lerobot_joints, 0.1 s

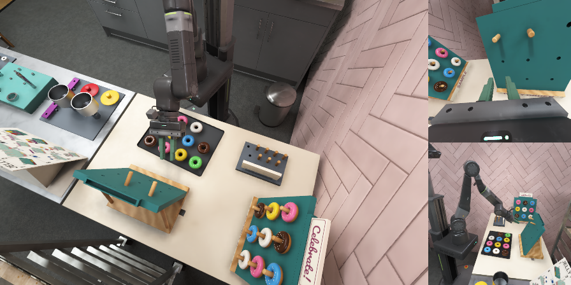R joints -41 24 111 28 -12 -12, 499 271 227, 69 46 -56, 44 -88 -18, 26. Torso joints 531. Base. Camera 597 552 888, -32 -26 -91, -60 80 -1
{"j1.pos": -40.6, "j2.pos": 23.8, "j3.pos": 111.2, "j4.pos": 28.5, "j5.pos": -12.4, "j6.pos": -11.7, "grip.pos": 23, "t1.pos": 530.7, "forward.pos": 0.0, "left.pos": 0.0, "turn_left.pos": 0.0}

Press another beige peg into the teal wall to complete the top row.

{"j1.pos": -42.7, "j2.pos": 23.2, "j3.pos": 109.6, "j4.pos": 30.9, "j5.pos": -2.1, "j6.pos": -10.6, "grip.pos": 23, "t1.pos": 530.7, "forward.pos": 0.1, "left.pos": 0.0, "turn_left.pos": 0.0}
